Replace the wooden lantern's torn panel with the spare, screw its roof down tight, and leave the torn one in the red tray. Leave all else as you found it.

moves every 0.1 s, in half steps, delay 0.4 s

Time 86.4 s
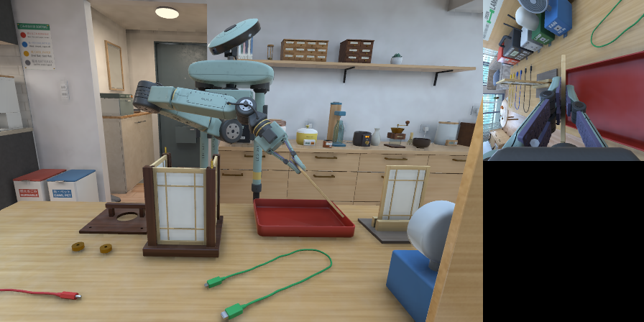C513 R544545421562561451429570498005e419502475

hold
hold
R500500500500500500524
R496506500
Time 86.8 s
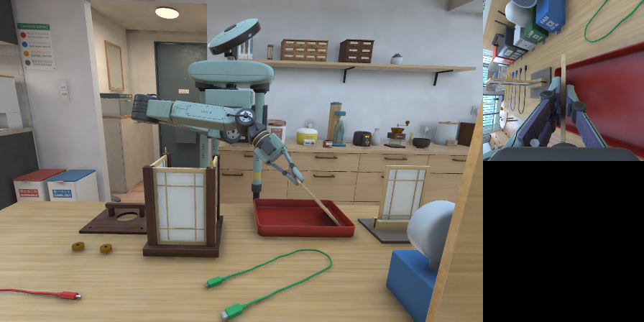C513 R544554422562561450429571499006e418510472

R488516500
R481528499
R475540501e482522517
R472548500e483524519
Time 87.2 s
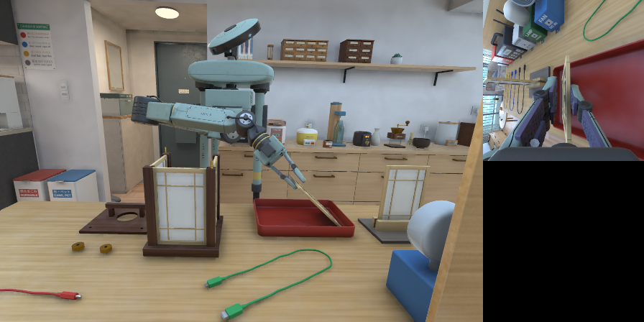C513 R544555422562561450429571499024e418510473

R475550501
R477550500
R479550500
R478540501
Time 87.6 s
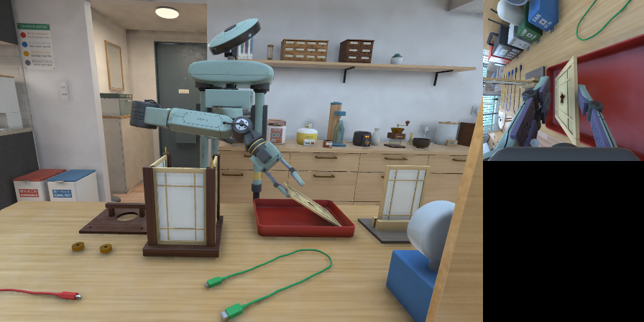C513 R540562422562561450429571499040e414515476

R475524501
R472508500e487486526
R470498501
R466484501
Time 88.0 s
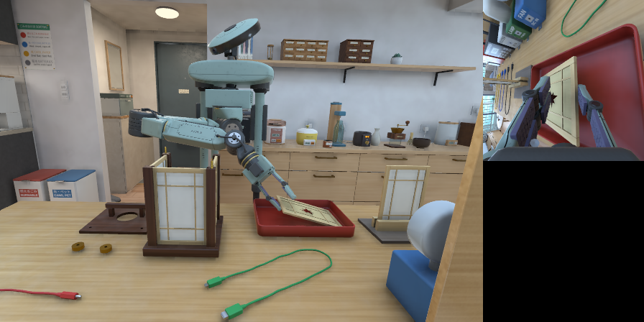C513 R535573422562561450430571499040e411524479

R463468501
R468464500
R478472501
R487482501e502464520
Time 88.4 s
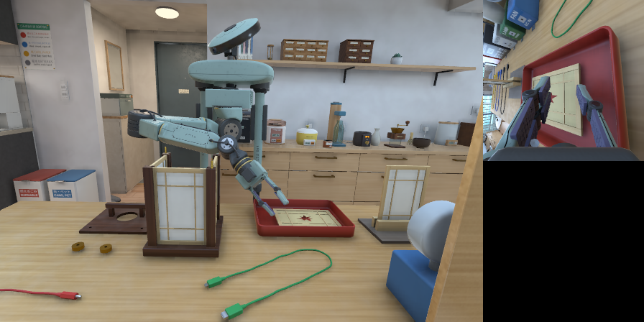C513 R528574422562561450430571499040e407519486

hold
R499500498
hold
hold
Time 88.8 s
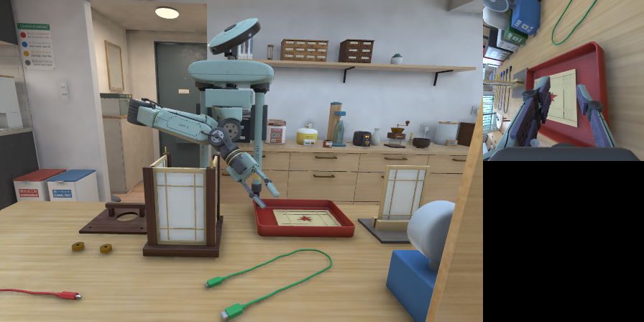C513 R522567422562561450429571499040e406509493

R500490500
R500478500501502502504
R517458497506506506500
R541440495510512510500e536458451
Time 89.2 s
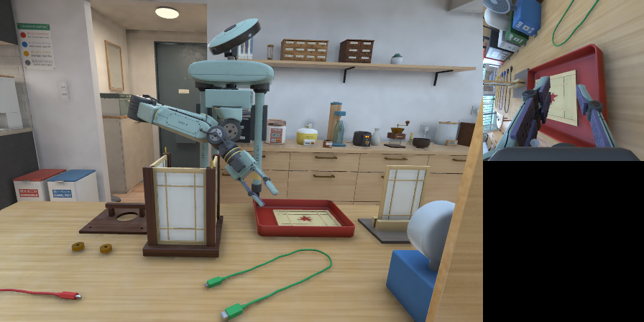C513 R522567422562561450429571499040e406509493

R567434489517518513500e554484406
R589436485525524515500e583492368
R600442486532528516500e610490355
R601450487533530513500e629494365
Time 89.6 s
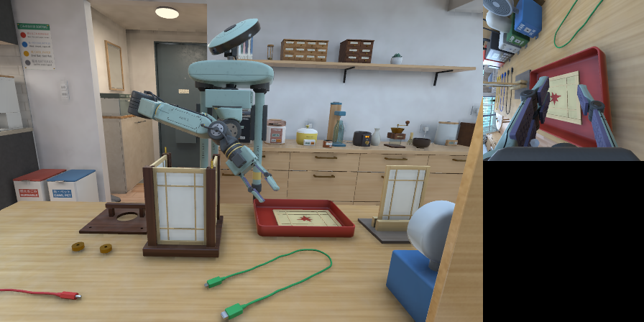C513 R524560421558564450427569504044e411501489

R595458489534530510500e635496389
R593464490535532508500e636502407
R592470491534534503500
R593472490537536499500e627506444
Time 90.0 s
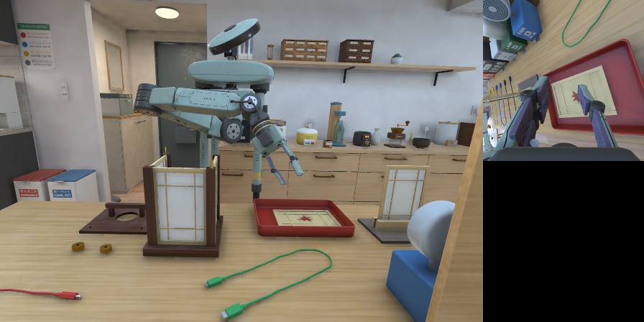C513 R543547419541580456423557530044e433500462

R595474489536536495500e623516454
R596478490537538492500e614512469
R598478489537540488500e605504481
R604478488536540482500e600506488
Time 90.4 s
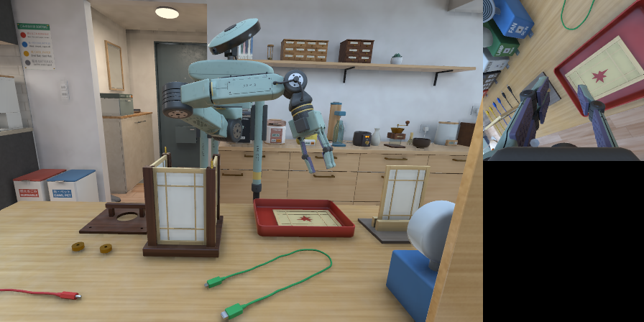C513 R564539417528591470432540561044e462500446

R609480485532542479500e594510494
R613480483531542477500e591512501
R609480485525538476500e585510504
R601484487519534477500e571510507
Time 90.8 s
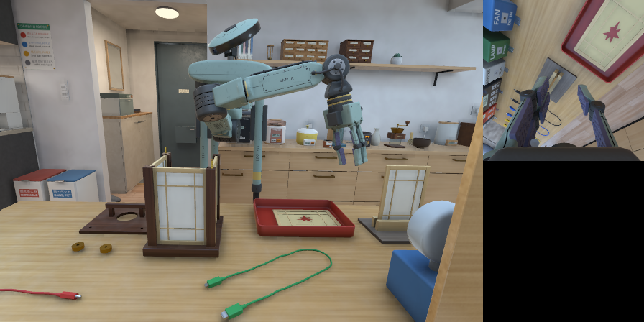C513 R585534415528596491456521587044e487502441

R575488489512524484500
R550492490506516490500
R525494492500508493500
R507498496
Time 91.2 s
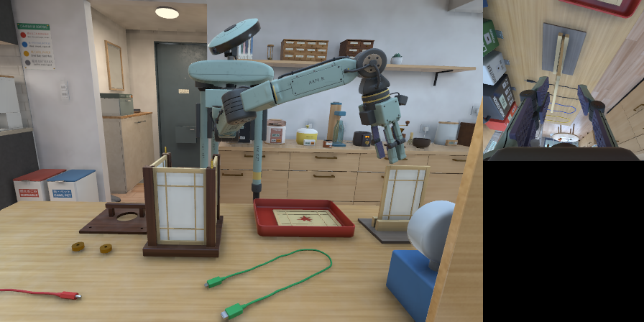C513 R609530413540591502486504599044e506504443

hold
hold
R502508492499502498500
R503520485
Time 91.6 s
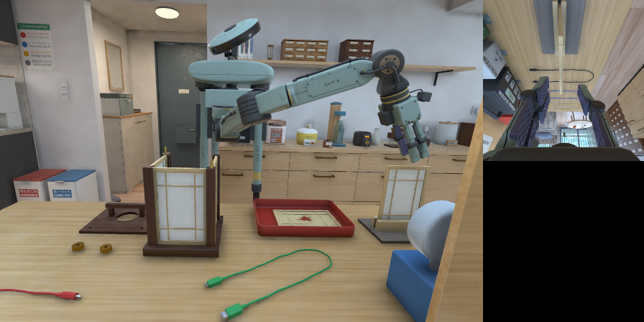C513 R618528412546589502496499600044e512505444

R502538487500502500500
R501552497
R500548500
R499534498e490512494
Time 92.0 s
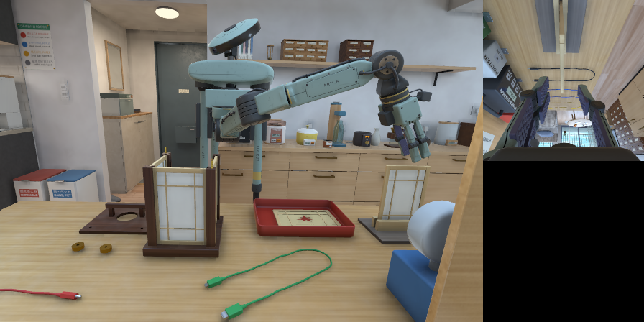C513 R619529411547588501497500600044e511506443

R500518500
hold
hold
R499498498500500500460
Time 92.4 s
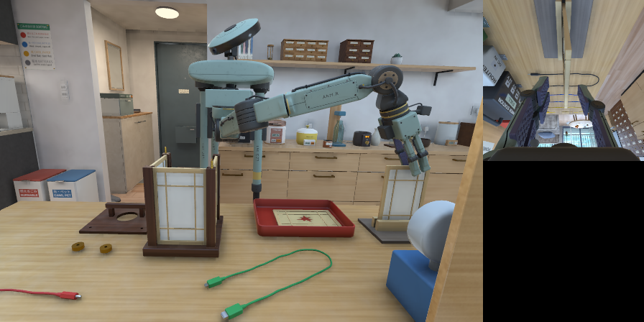C513 R619539410547588501497500600044e509511442

R500498500500500500460
R500500500500500500460
R500500500500500500460
R500500500
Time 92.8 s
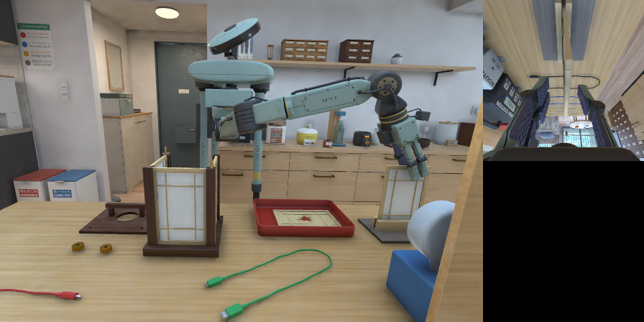C513 R619541410547588501497500600044e509511441

hold
hold
hold
hold
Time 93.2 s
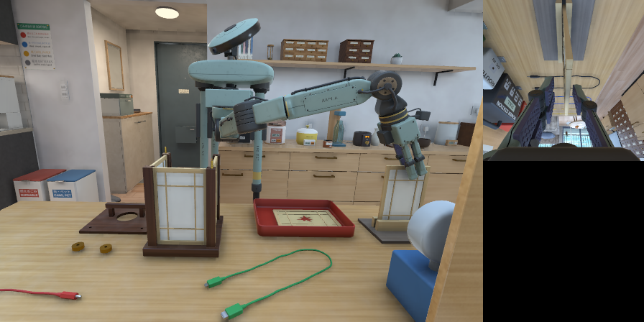C513 R619540410547588501497500600019e509511441

hold
hold
hold
R500486500
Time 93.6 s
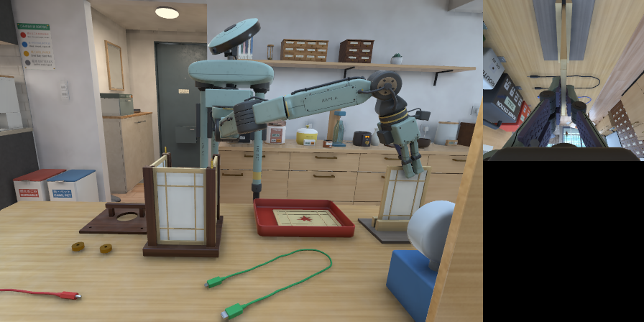C513 R619540410547588501497500600005e509511441

R500470500
R500450500
R496436500
R473432502
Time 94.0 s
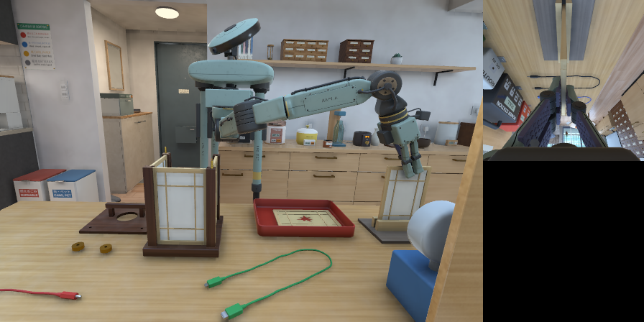C513 R619540410547588501497500600005e509511441

R445434502e455464503
R416442503499500498500e424466496
R394444504499500498500
R380450505
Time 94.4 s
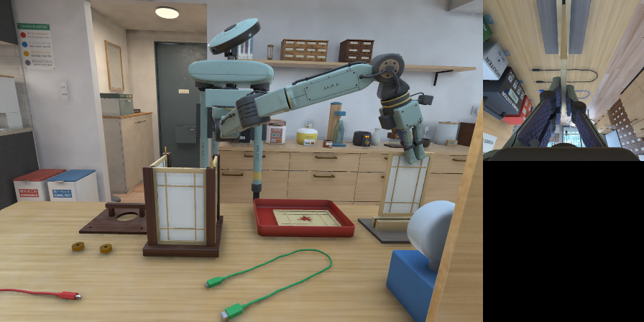C513 R617527410547588501497500600005e510504443

R378456506500502500500
R381460507e400488512
R380460505e404488519
R376460505e406494522
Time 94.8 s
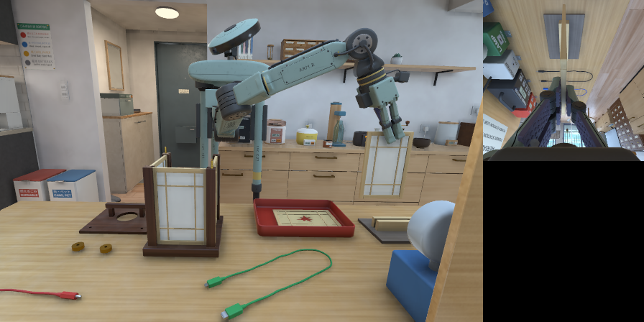C513 R595514410548587499498502600005e490499442

R378462506500500500500e412500523
R377460507e415498529
R377458507e424496533
R378460506503500501500e433498532
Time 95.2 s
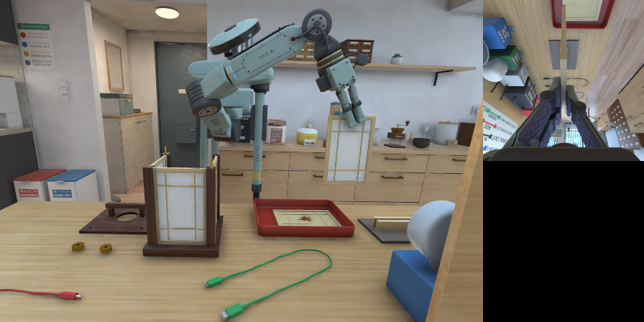C513 R569506411549587498499502600005e468497445

R377460504e437496534
R378460506
R377460507501500502500
R373464504502500503500e444480551
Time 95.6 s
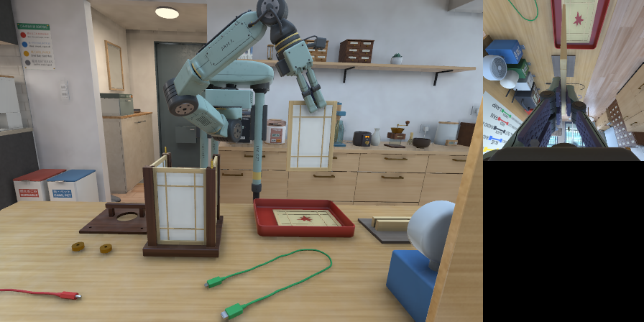C513 R542497412549587498500503600005e450497452

R373468504e447474556
R373470504e455484549
R373476504
R375484503504500502500e467498535
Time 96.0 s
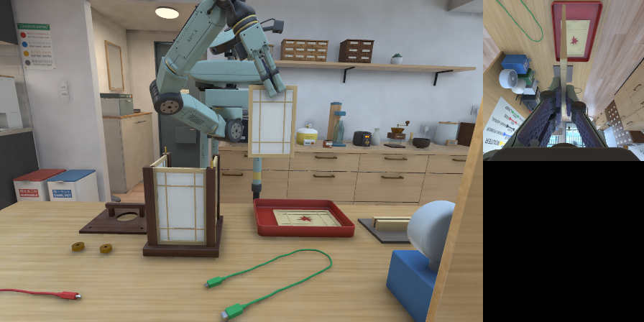C513 R516488413549587498500502600005e438495460

R377494504e467484547
R394506504e467482554
R416518503e470490548
R452526500e477504527
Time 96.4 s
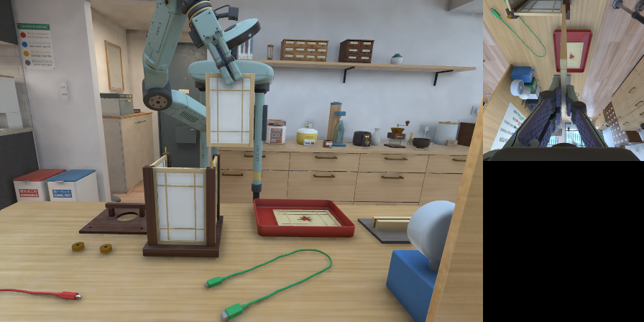C513 R492483413548588499500502600005e430494468

R479526500e484512512
R496516500
R500506500
hold
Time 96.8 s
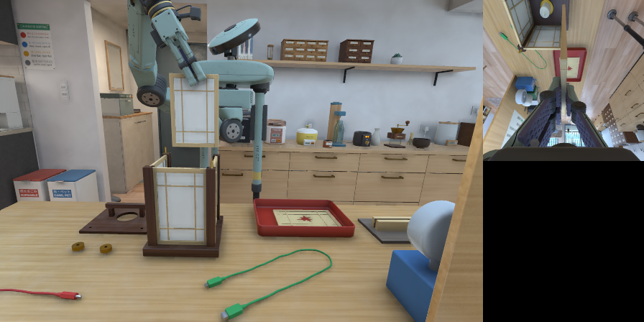C513 R470486413548588500500500600005e422492479

hold
hold
R499502498
R499506498
R500510500
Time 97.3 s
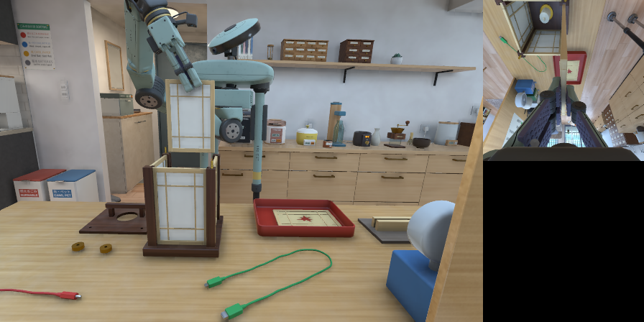C513 R470488413547588500500500600005e420493479

R500510500
R500508500
R500506500
hold
hold
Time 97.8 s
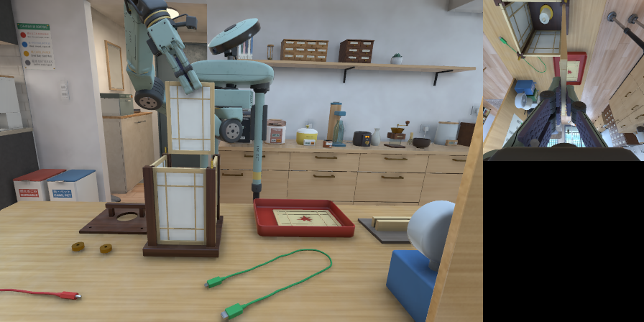C513 R470490413547588500500500600005e420494479

hold
R500512500
R500528500
R499548498
R499564498
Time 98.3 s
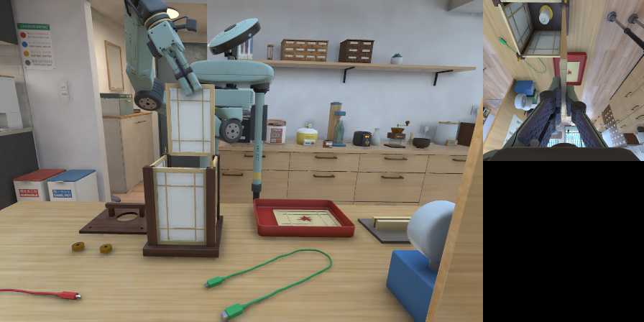C513 R470491413547588500500500600005e419495479

R500570500500500500500e476530519
R500574500e475518533
R498572501e478518529
R498572501
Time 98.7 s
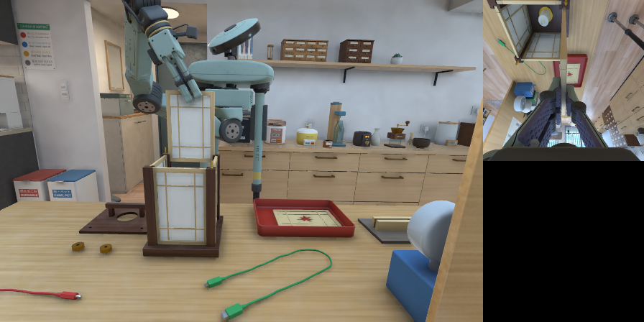C513 R470498413547588500500500600005e416501480

R500574500
R500572500
R500568500
R500560500
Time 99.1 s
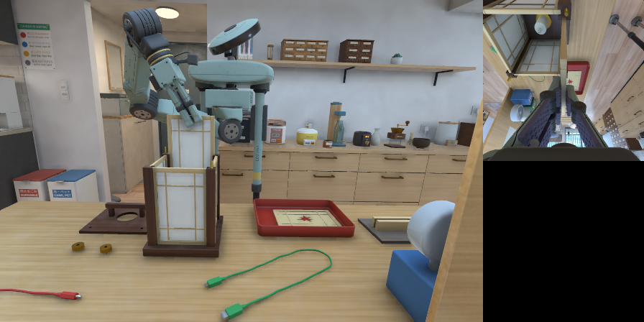C513 R470514413547588500500500600005e410507486

R500546500
R500532500
R500522500e498504504
R499516498501500502530
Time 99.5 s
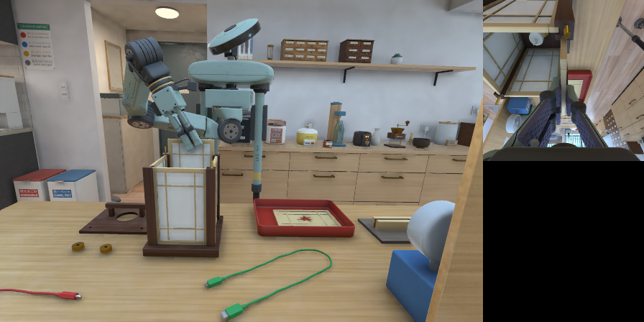C513 R470530413547588500500500600005e407516488

R500510500
R500504500500500500500
hold
hold
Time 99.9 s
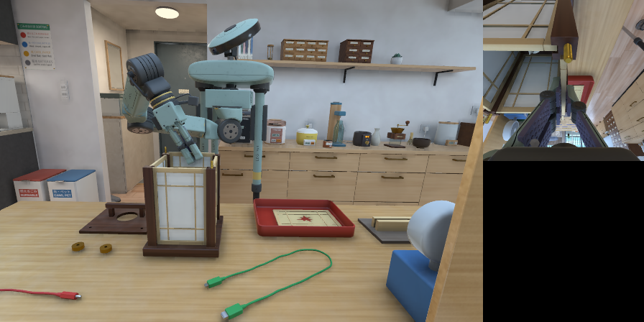C513 R470536413547588500500500600005e406518489

hold
hold
hold
R500486500
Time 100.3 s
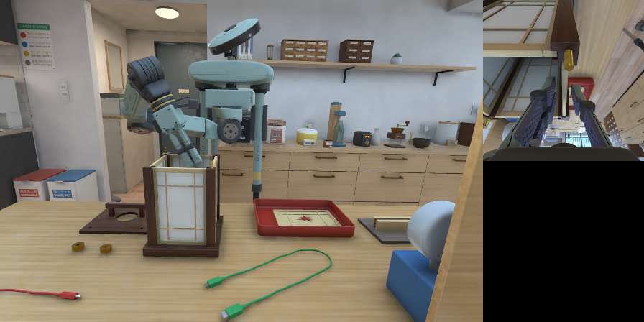C513 R470537413547588500500500600033e406519489

R500470500
R500452500
R496440500498500501504
R473444502498500504500
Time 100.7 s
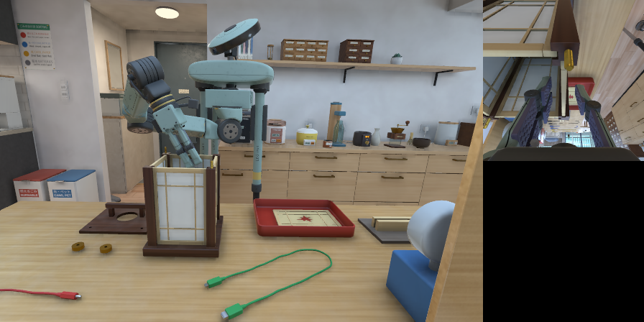C513 R470536413547588500500500600036e407518489

R446456503498502508500
R413484506498502513500e494458541
R390512511496502516500e487462556
R385542514496502521500e483490554
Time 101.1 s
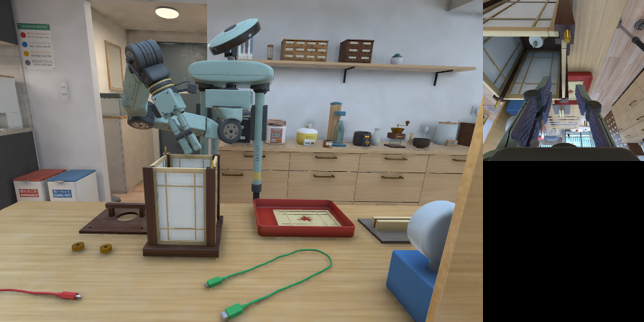C513 R467525413546589499500501600040e408512488

R393568516498502524500e481514546
R407588519502502527500e481522543
R420596521503500529500e484524540
R427602522503500529500e485528534
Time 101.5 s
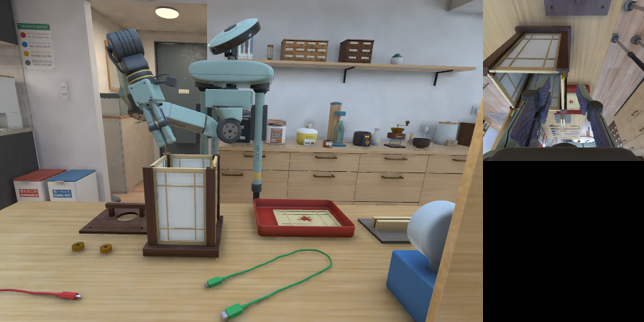C513 R446526415535594496501504600040e405507497

R431606521504500528500e487528533
R446598518505498525500e491524524
R459584512505498520500e494522513
R475562505503500512500e495520507
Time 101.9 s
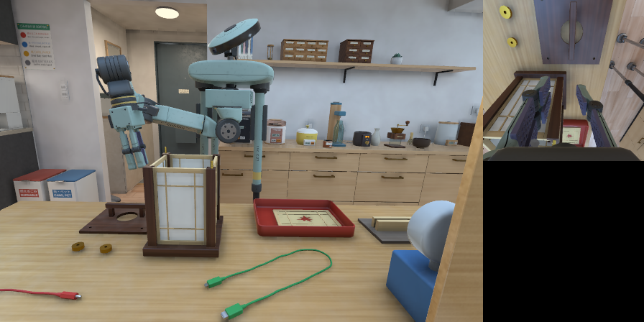C513 R427547419516599497501503600040e401512506

R486540504501500506500e498512504
R496516500
R500504500
hold
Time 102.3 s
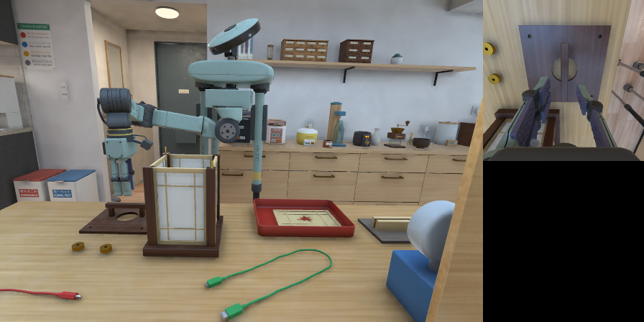C513 R418565422502600500500500600040e400518509

hold
R500508500501500502486
R500518500
R500530500
R498538501
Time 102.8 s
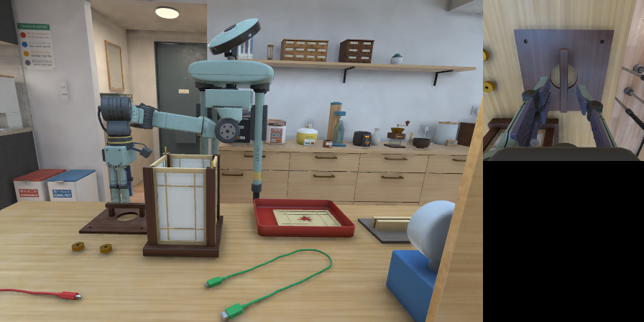C513 R417567422501600500500500600040e400518510

R499534503500498500500
R501524502
R500510500
hold
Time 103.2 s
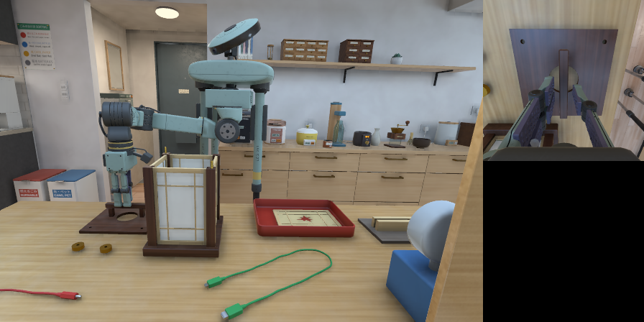C513 R417573422500600500500500600026e399521510

hold
R500500500500500500474
hold
hold
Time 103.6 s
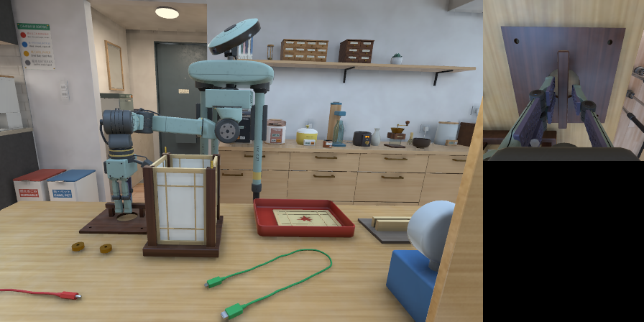C513 R417576422500600500499500600026e399523510

hold
hold
hold
hold
hold
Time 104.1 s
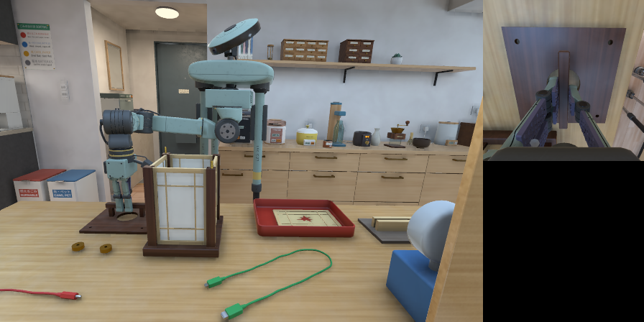C513 R417577422500600500499500600013e399523510

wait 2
R500486500
R500468500
R501440497e505462497
R500414496
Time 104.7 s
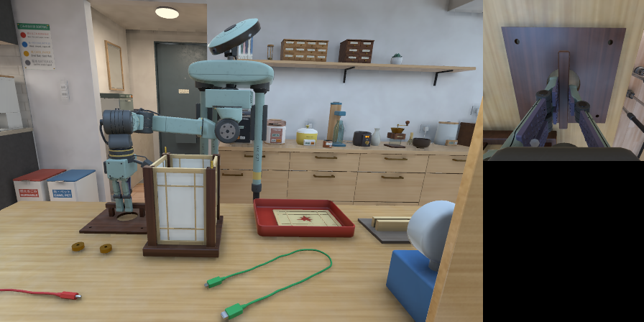C513 R417577422500600500499500600013e399523510

R498392492
R496378486
R497376483e522436474
R501374478e528430468
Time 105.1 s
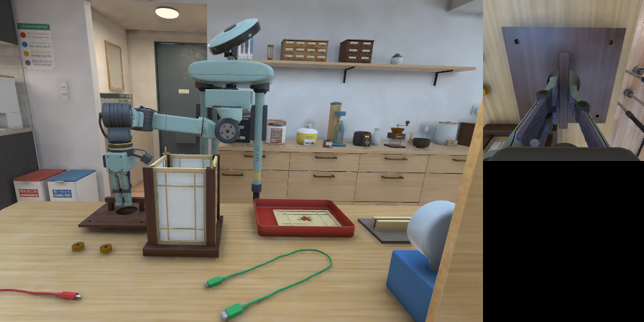C513 R417567422500600500499500600013e400516509

R507376475e532434460
R516382472e538438457
R535400473
R557418471
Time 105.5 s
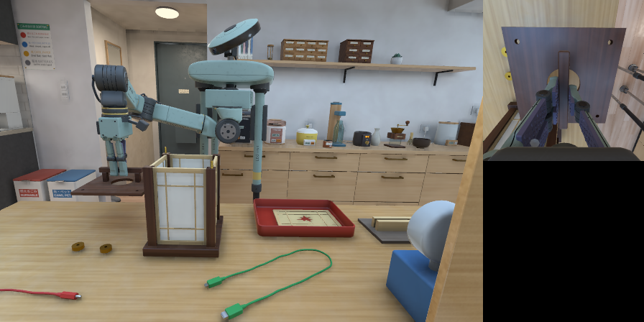C513 R416541419500600500499500600013e405503503

R584448470
R605472469e534474459
R619488466e537478456
R619496461e540486449
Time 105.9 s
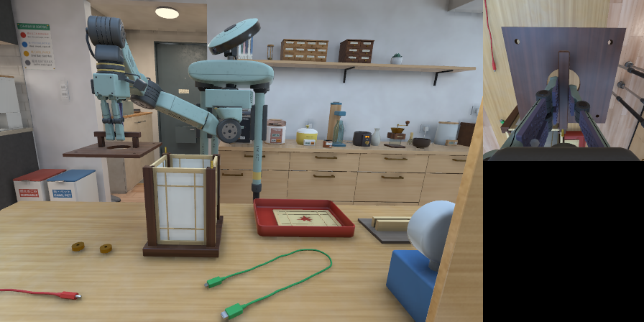C513 R422517413500600501499499600013e413491493

R614500457e546490443
R604504456e547494442
R582514462497502499500e536502454
R556522470e523508468
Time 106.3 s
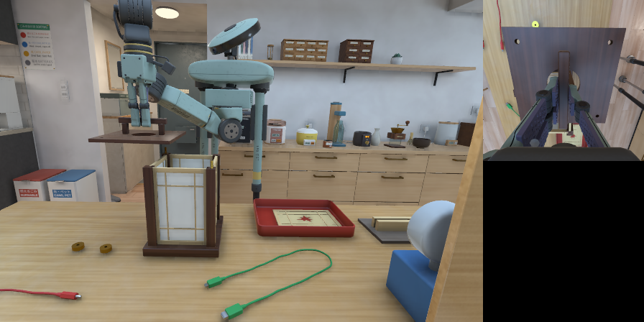C513 R446511406499600501499499600013e422487483

R525526483e507510484
R506522494
R500512500
hold
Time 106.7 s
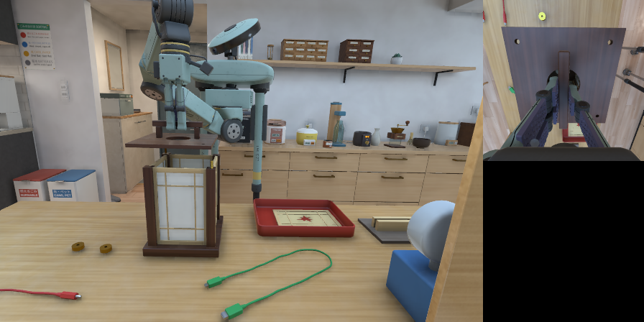C513 R466514398499600500500500600013e431487472

hold
R500500500
R501504502
R501508502503498501500
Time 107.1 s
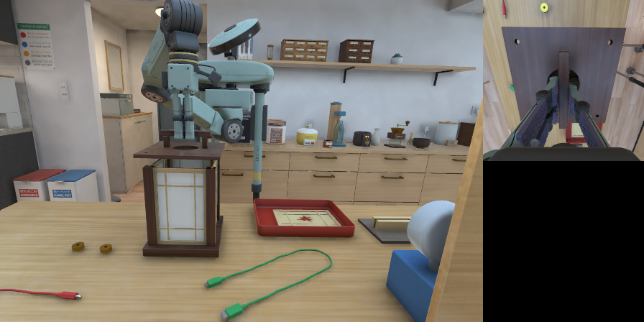C513 R468517396500600499500501600013e430488472

R498510501
R499510498
R500510500
R500510500
R500510500
